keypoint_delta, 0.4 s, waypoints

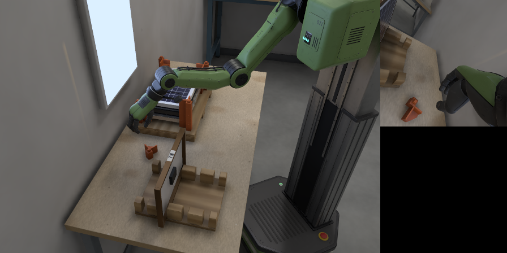R -188 819 984, -16 97 20, -77 0 -64, 25, tips 15 27 125, 24 67 126, 6 66 125, -10 40 66. Base. Camera 972, 0 64 77, 100 0 0

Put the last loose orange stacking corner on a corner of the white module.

R502498502502501502495501496t500500500r500500500 B494500482
